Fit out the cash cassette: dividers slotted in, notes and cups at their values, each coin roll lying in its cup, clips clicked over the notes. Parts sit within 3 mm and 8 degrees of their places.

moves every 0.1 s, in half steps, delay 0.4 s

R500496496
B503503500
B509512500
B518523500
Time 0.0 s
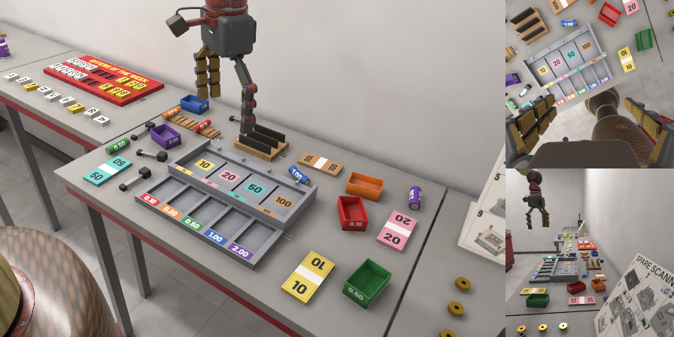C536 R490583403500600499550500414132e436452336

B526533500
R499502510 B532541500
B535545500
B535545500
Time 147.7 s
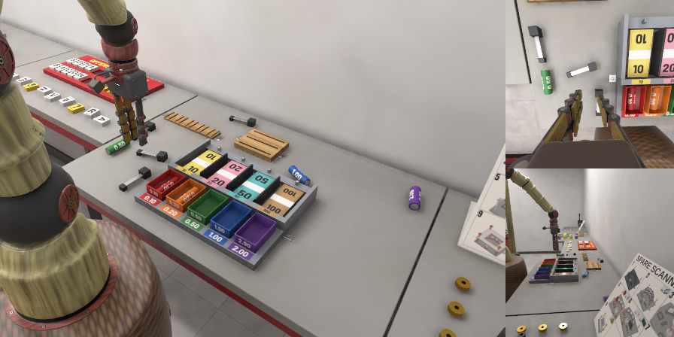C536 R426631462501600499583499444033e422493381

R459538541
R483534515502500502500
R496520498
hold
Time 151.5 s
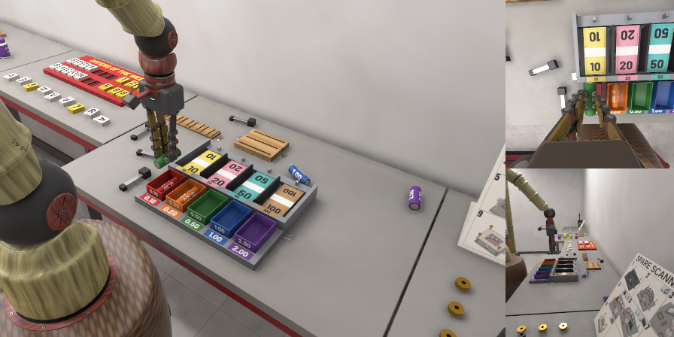C536 R452630441498600501582502443023e425490366

R539540461
R515534485
R502518496
R500504496
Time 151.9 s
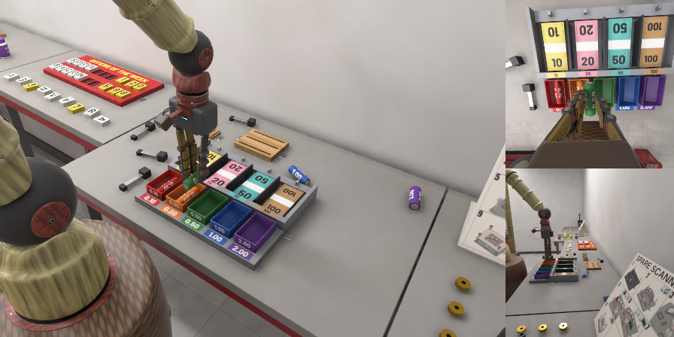C536 R473631421498600501582502443023e427490362

hold
hold
hold
hold
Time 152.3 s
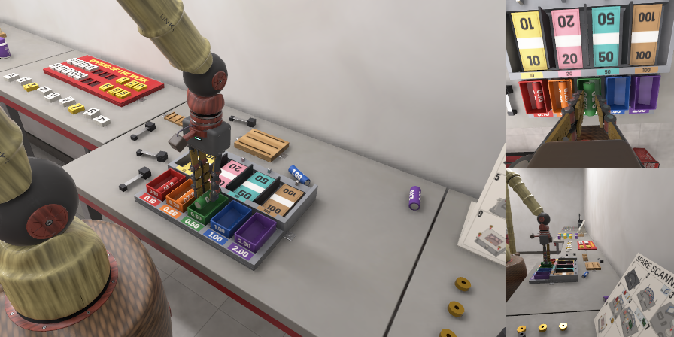C536 R478639416498600499582501443023e431492366

R498508500502500498500
R498520500
R498524498
R500520498
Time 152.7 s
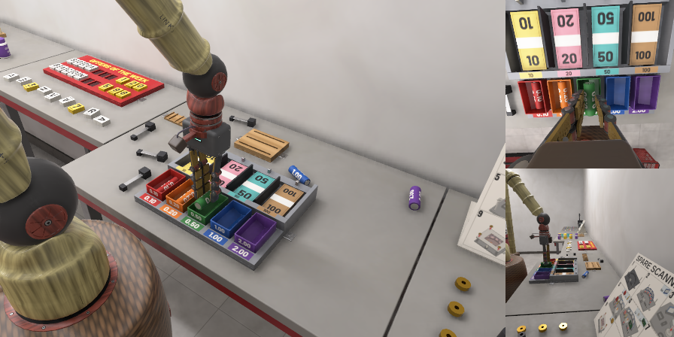C536 R478639416499600499582500443023e431492366

R498510498
hold
R498496496
R500496496
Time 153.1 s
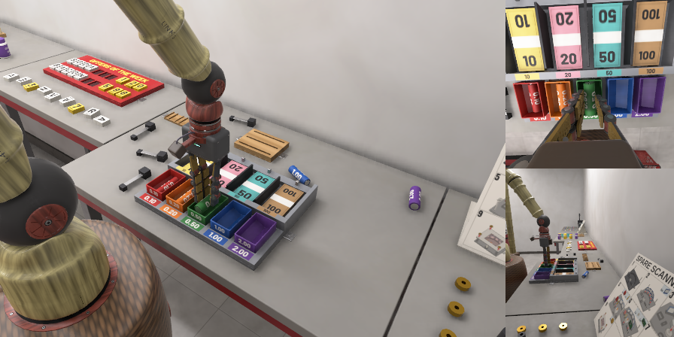C536 R478643416500600500582500443023e433493368

hold
hold
R500496498500498500510
R500496498500498500504
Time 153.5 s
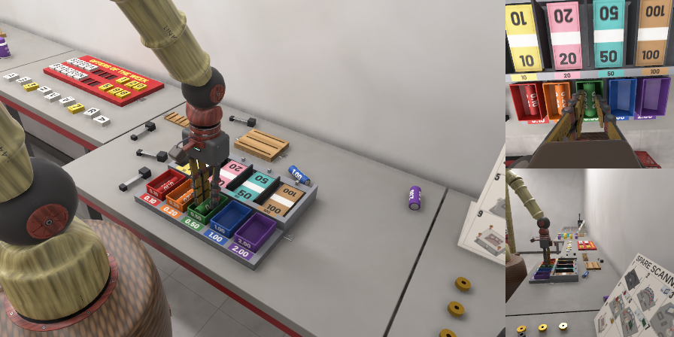C536 R478645416500600500582500443023e434493369

hold
hold
hold
hold
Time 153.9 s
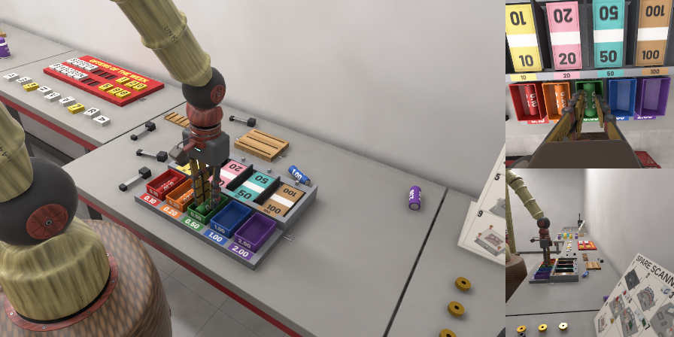C536 R478645416500600500582500443023e434493369

hold
hold
hold
R498496496
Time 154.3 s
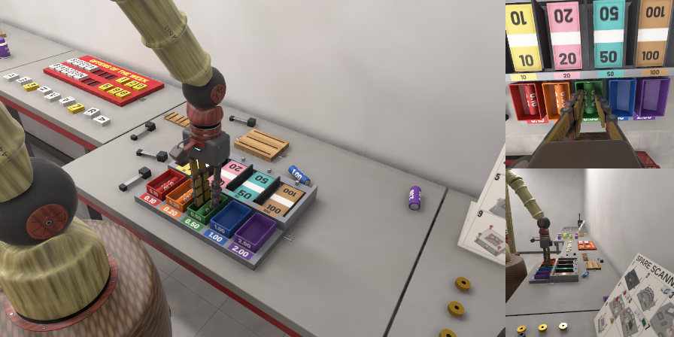C536 R478645416500600500582500443027e434493369

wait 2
R498498496
hold
R498494496500500500505
R498480496
R502462500
R517436509502492500500
R534424520502480500500
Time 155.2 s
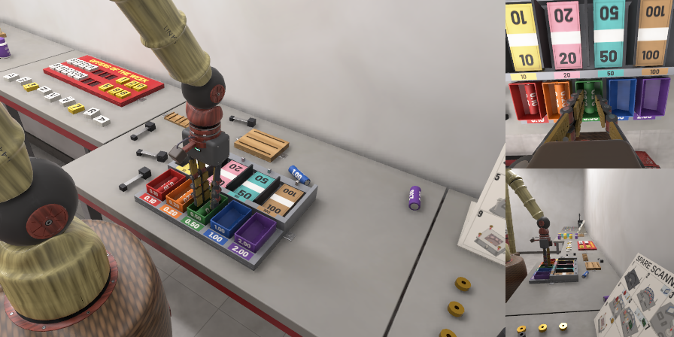C536 R478645416500600500582500443026e434493369

R565446541500464500500
R593480559498448500500
R609500570498442500500
R609500570500440500500
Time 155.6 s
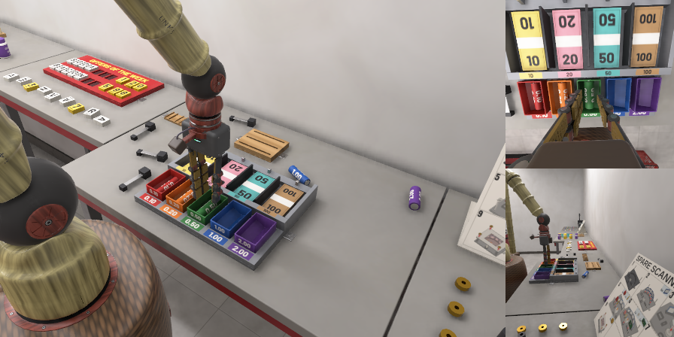C536 R479638417500600500584500445032e431491365

R605498566502440498500
R603498565502440498500
R605498566502440498500
R605502566502440498500
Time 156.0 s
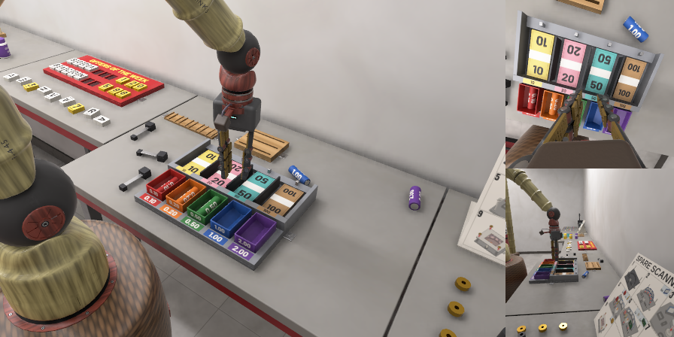C536 R494631426499600500596501471032e441493374

R597518559502446496500
R580532548502456496500
R546538531502472498500
R517534511
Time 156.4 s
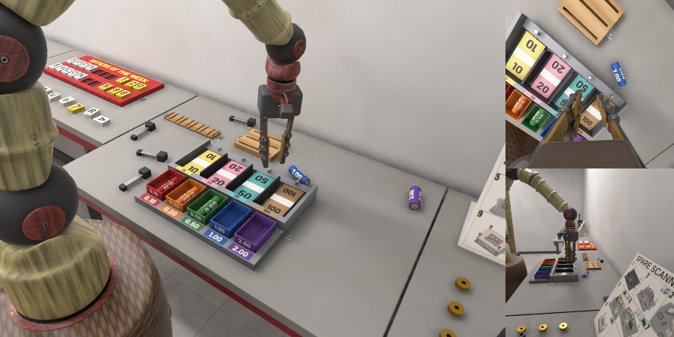C536 R519631443498600499598502520032e457500387

R502520500
hold
R500496498502500498500
hold
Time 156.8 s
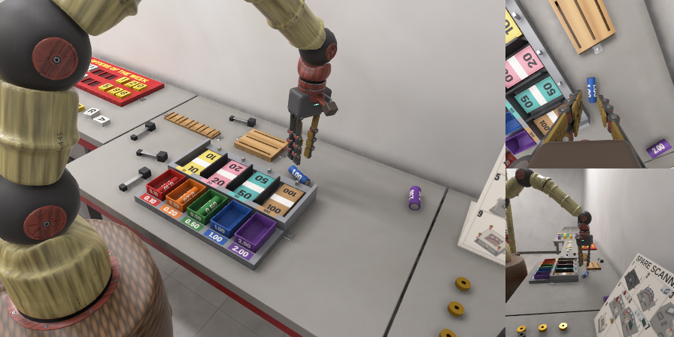C536 R536638454498600499587502549032e470510397

hold
hold
hold
R498508498500498500500
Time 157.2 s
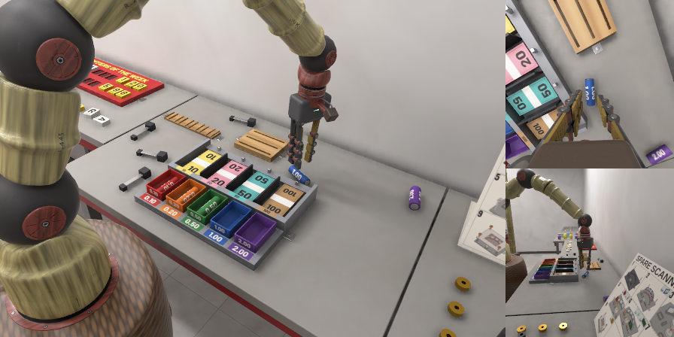C536 R536641454499600500586501550032e471511398

R498522500
R498538500
R498544500500500500485
R498538498
R500522496
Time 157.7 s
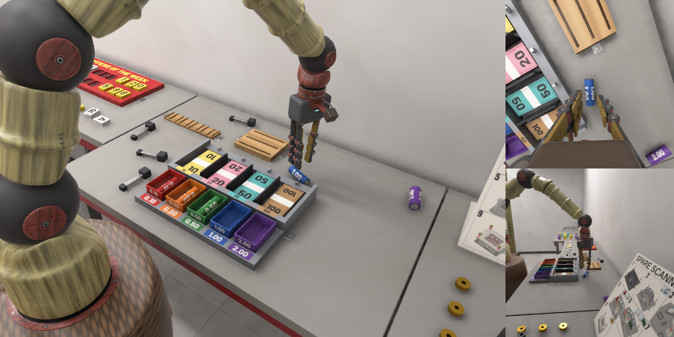C536 R537641455500600500586500551032e471511398

R500506496
hold
hold
hold
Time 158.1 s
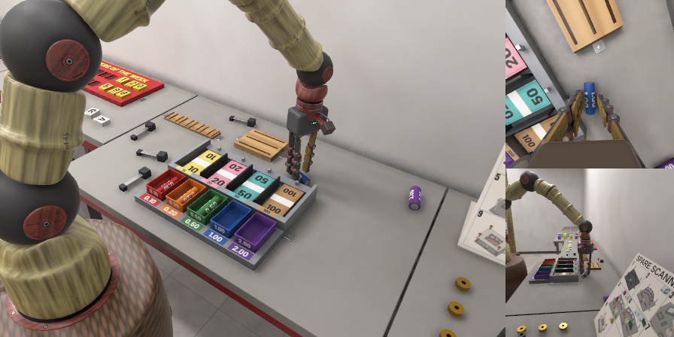C536 R536650455499600499586501551032e474515401

hold
R498480498
R498458498
R500424498
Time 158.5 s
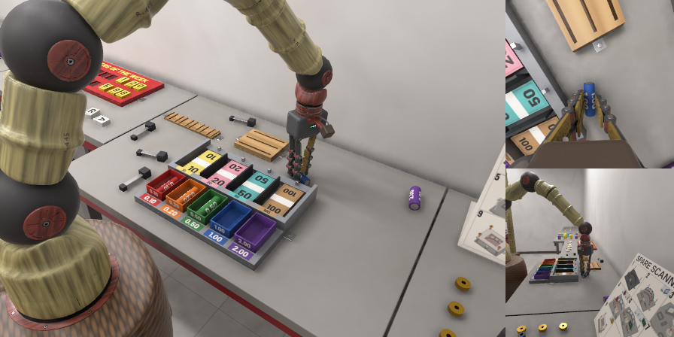C536 R536652455500600500586501551023e475516401

R495400490500502500500
R471408464500520500500
R443434436500540500500
R421466414500556500500
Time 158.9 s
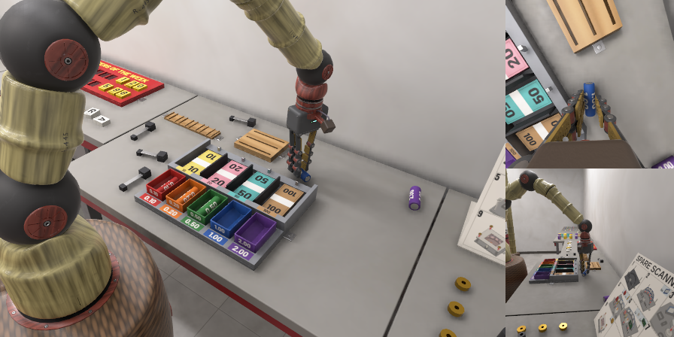C536 R536647455500600500586500551023e473514400

R413486402500564502500
R410500398498568502500
R412500398498568502500
R410500398498566502500
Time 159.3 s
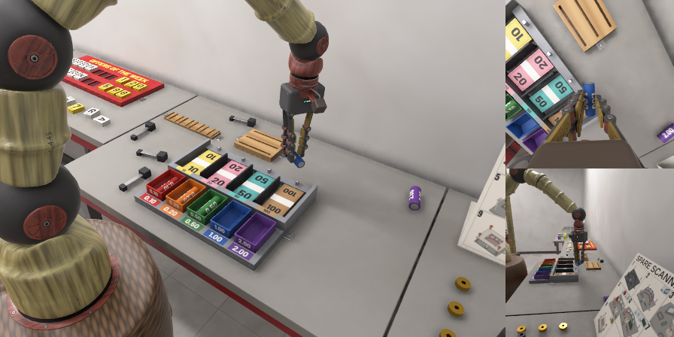C536 R530632449500600500592500538023e463504391

R410500398498566504500
R417512406498562502500
R428526419498554502500
R454536449498534502500
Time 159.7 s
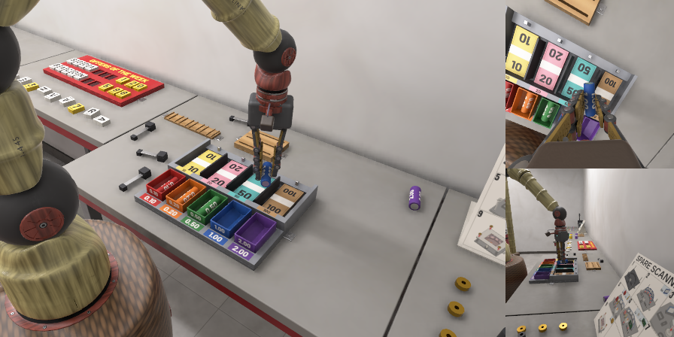C536 R512631428501600500600499490023e448495376

R482536479498514502500
R498522494
hold
hold
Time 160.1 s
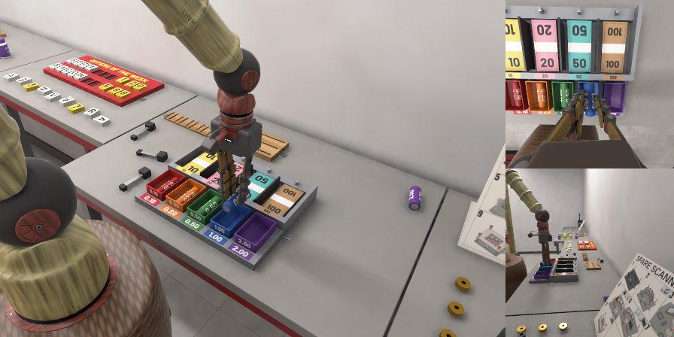C536 R493635407500600500584500445023e434491364

hold
hold
hold
R502498500
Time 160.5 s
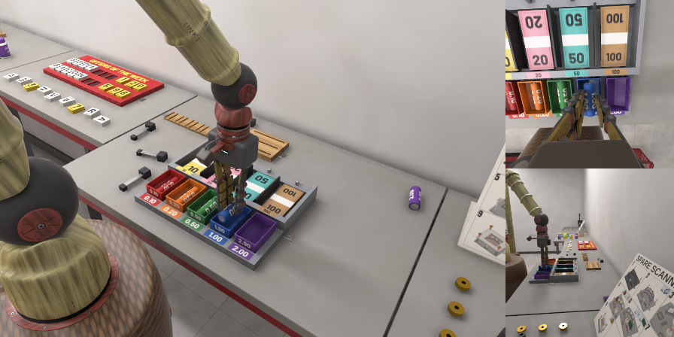C536 R492639406499600499582500443023e436492365

R502498500
R502496498
hold
hold
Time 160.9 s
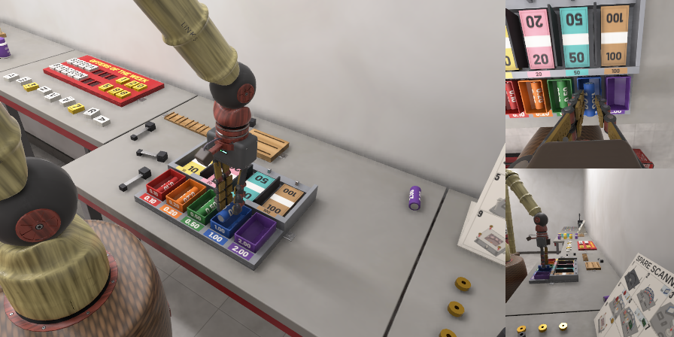C536 R492639406499600499582500443023e436492365

hold
R498508498
R498520500502502500500
R498526498
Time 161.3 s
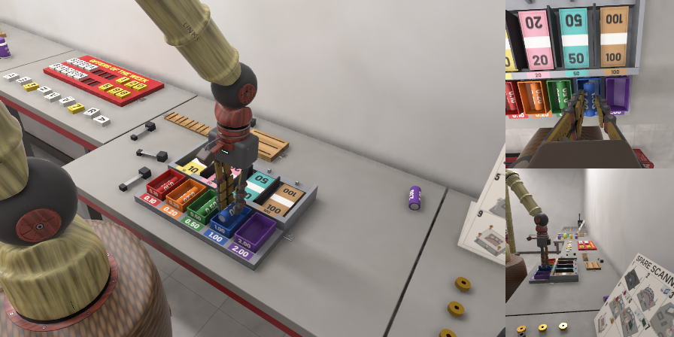C536 R492639406499600499582500443023e436492365

R498522496
R498510496
hold
R500496498
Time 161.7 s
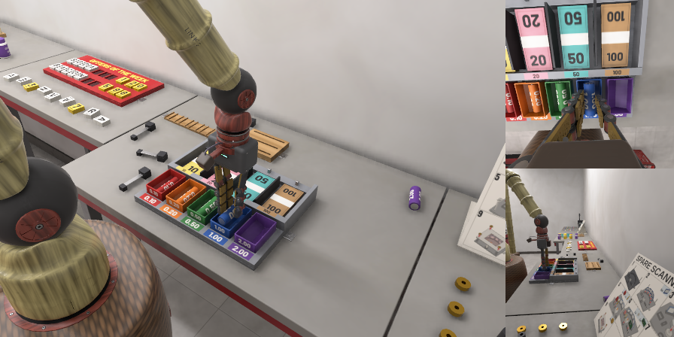C536 R492643407499600500582501442023e438493366

hold
R500498498500500498510
R500496498500500498504
R498496498500500500500
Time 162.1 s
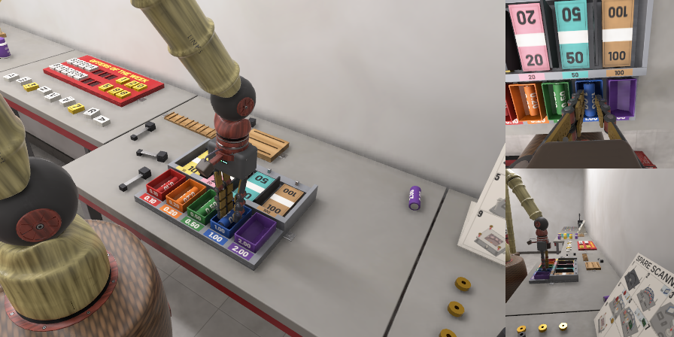C536 R492645406499600500582501442023e440494368

hold
hold
hold
hold
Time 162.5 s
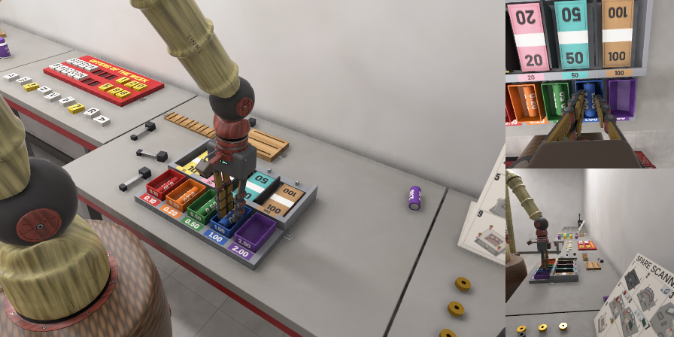C536 R492645407500600500582500442025e439494368

hold
hold
R498498496
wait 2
R498480496
R500462496500500500509
R514434501502498500500
R534424505
R573444517500496500500
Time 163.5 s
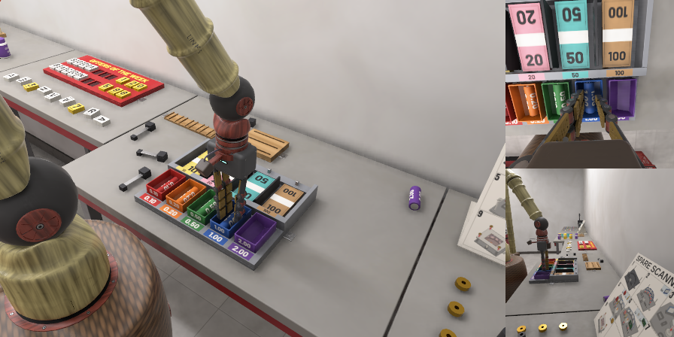C536 R492645407500600500582500443026e439494368

R606478524500494500500
R624496527500492500500
R626500527500492500500
R622496523500494498500
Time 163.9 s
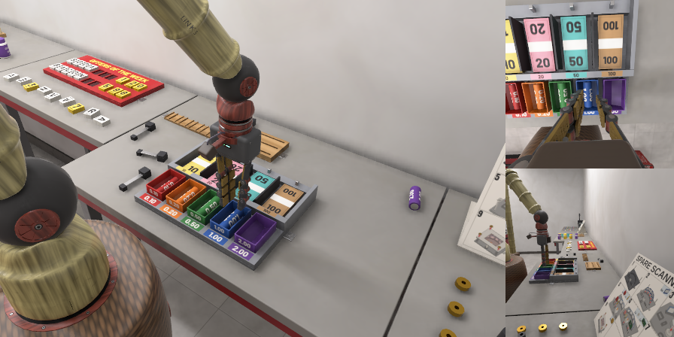C536 R495634407500600501582500443028e434491364

R620496523500494498500
R620496525500492496500
R622498527500492496500
R622500527500492498500
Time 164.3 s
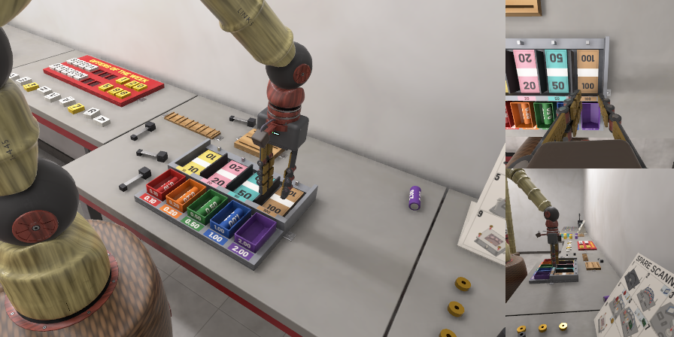C536 R519631413499600500585501447035e451495372

R622500525502494498500
R620498525502494498500
R620496525502494496500
R620498527500492496500
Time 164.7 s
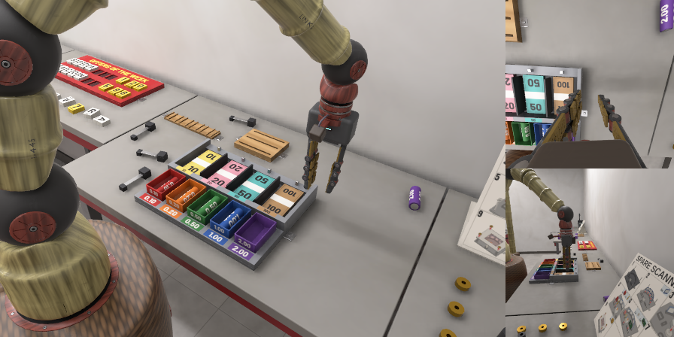C536 R545631419499600500588501452035e469502379

R620500527500492498500
R622500527502492498500
R618502527502494498500
R604518522500494496500
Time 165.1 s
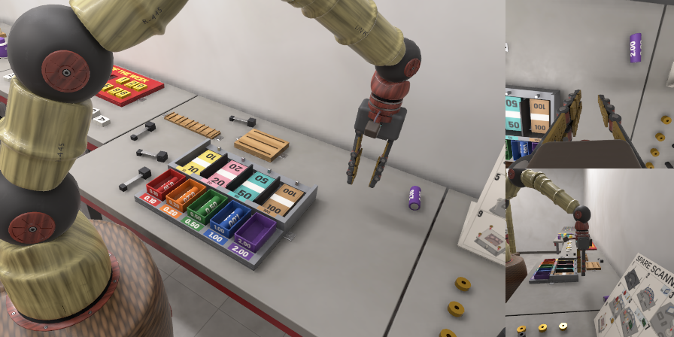C536 R571632425499600500590501456035e487514385

R586536518500496496500
R549542510
R518534505502498498500
R500516502
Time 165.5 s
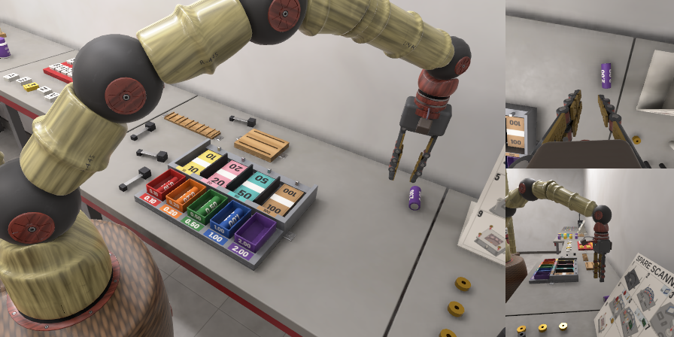C536 R594632430498600500592502461035e505533390

hold
hold
hold
hold
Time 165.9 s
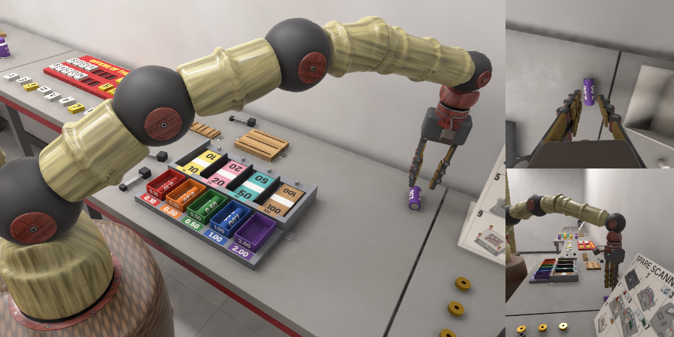C536 R610640434498600500593501463035e515550393

hold
R496496498
hold
hold
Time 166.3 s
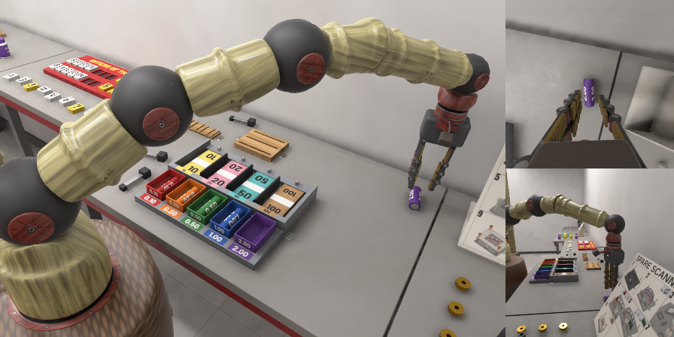C536 R610641434499600500593501463035e515550393

hold
R496506500
R494518500
R494534500
R496540500500500498485
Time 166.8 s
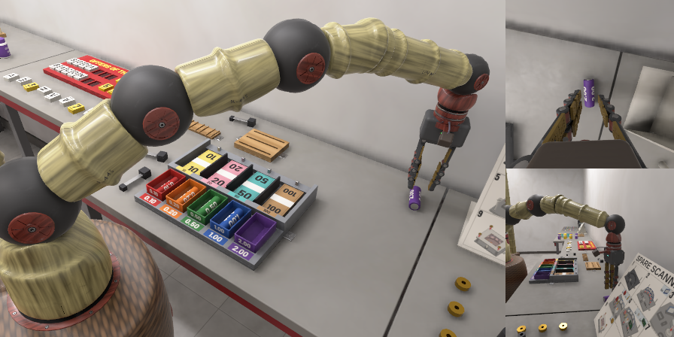C536 R610641434499600500593501463035e515550393

R498532498
R498516498
R498504498
hold
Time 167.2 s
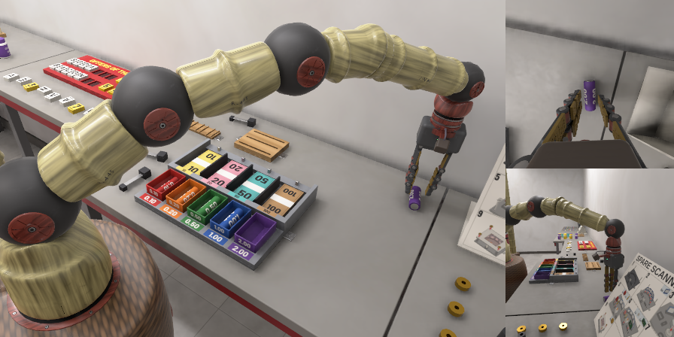C536 R609646434499600500593501463035e515552394

hold
hold
hold
hold
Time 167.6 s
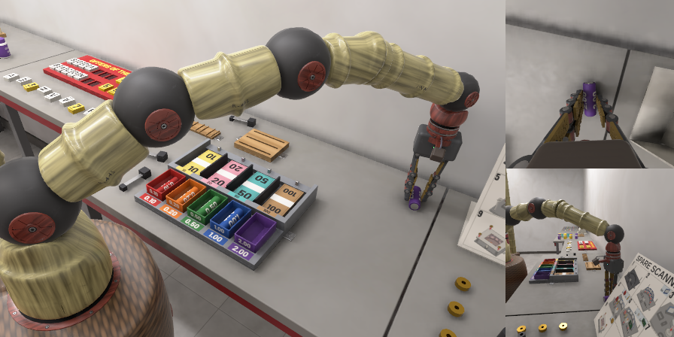C536 R609651434500600500593500463026e515553394

R498480498
R496458498
R496422498
R488400495500502500500
R461410485
R428438473500504502500
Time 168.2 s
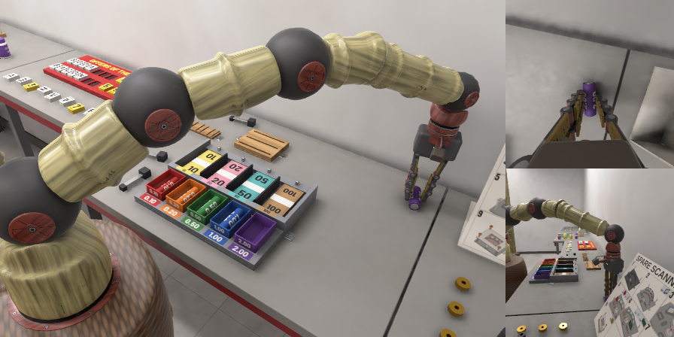C536 R609651434500600500593500463026e515553394

R401466463500506502500
R387482458500508502500
R378494455498508502500
R376498455498508502500
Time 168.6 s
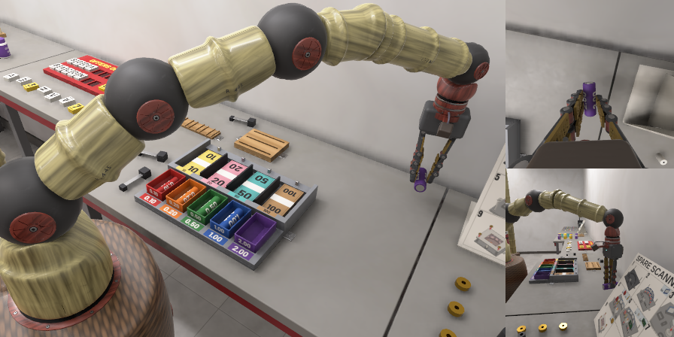C536 R607634433500600500593500462026e510542392

R374498455498508502500
R372498453498508502500
R374496451500508502500
R374496451500508504500
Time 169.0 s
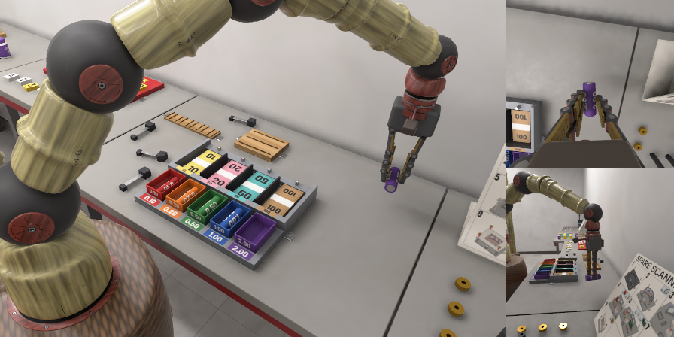C536 R584630425500600500591500458026e493520385

R374496453498508504500
R374498453498508504500
R374496453498508502500
R374496453500508502500
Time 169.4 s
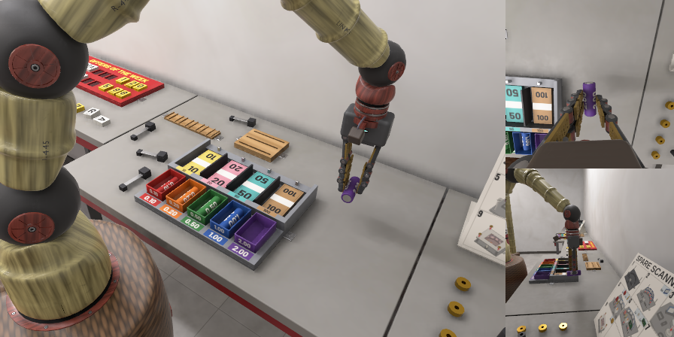C536 R557631415501600500588499452026e474505378

R378504455500506502500
R389516458498506504500
R420528470498506504500
R461534485
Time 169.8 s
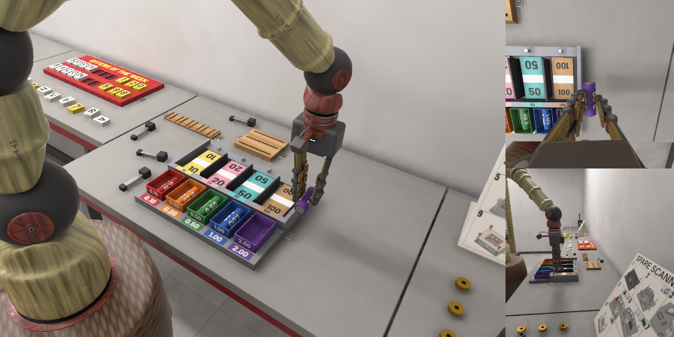C536 R530631405500600500585500447026e455496370

R490526495
R500510498
hold
hold
